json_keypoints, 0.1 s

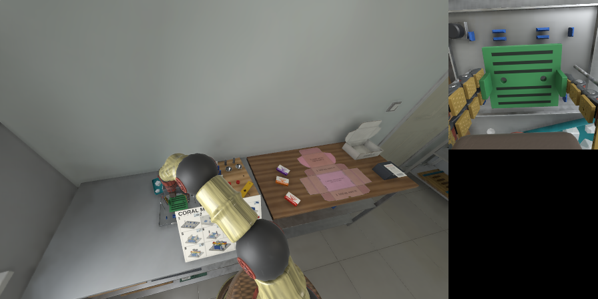R 557 421 935, 0 0 -100, -12 99 0, 109. Base. Camera 62 191 1833, 71 -8 -70, -10 -99 1
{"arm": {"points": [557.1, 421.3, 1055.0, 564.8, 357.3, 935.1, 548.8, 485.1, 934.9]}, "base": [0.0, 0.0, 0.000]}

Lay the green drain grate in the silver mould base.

{"arm": {"points": [556.6, 420.0, 1041.9, 563.8, 362.0, 921.8, 549.8, 478.6, 922.1]}, "base": [0.1, -0.1, 0.000]}
